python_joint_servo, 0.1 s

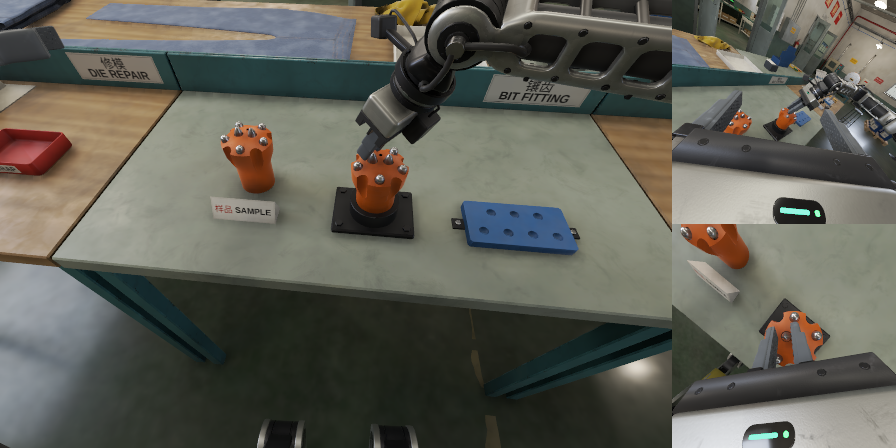R joints 92 32 -91 102 -99 66 24, 493 -37 155, 29 31 -90, 74 -68 0, 20. L joints 15 36 34 116 -73 82 -17, 410 294 330, 56 -82 -7, -78 -56 27, 110. Torso joints 405. Base. Camera 114 3 450, 61 2 -79, 4 -100 0
right.servo_j([1.598, 0.565, -1.589, 1.774, -1.726, 1.153, 0.418])
right.gripper.move(0.020)
left.servo_j([0.257, 0.633, 0.601, 2.028, -1.276, 1.439, -0.300])
left.gripper.move(0.110)
torso.move(0.405)
base.move(0.000, 0.000, 0.000)

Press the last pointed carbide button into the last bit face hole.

right.servo_j([1.613, 0.569, -1.579, 1.779, -1.707, 1.173, 0.416])
right.gripper.move(0.028)
left.servo_j([0.256, 0.633, 0.602, 2.029, -1.275, 1.439, -0.300])
